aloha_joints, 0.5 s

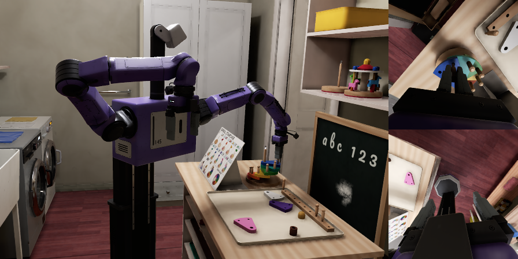R joints 151 48 61 114 -10 -114 95, 386 -174 1259, 0 0 -100, 0 -100 0, 94. L joints 130 53 -64 65 51 -66 107, 192 783 961, -1 -1 -100, 3 -100 1, 14. Torso joints 831. Base. Camera 1171 -948 1505, -67 71 -21, 72 69 3
[2.275, 0.922, -1.123, 1.139, 0.892, -1.159, 1.869, 0.15, 2.640, 0.829, 1.058, 1.989, -0.170, -1.995, 1.653, 1.00, 0.831, 0.000, 0.000, 0.000]

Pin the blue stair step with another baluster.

[2.205, 0.982, -1.037, 1.092, 0.871, -1.122, 1.868, 0.00, 2.639, 0.824, 1.059, 1.986, -0.169, -1.994, 1.654, 1.00, 0.831, 0.000, 0.000, 0.000]
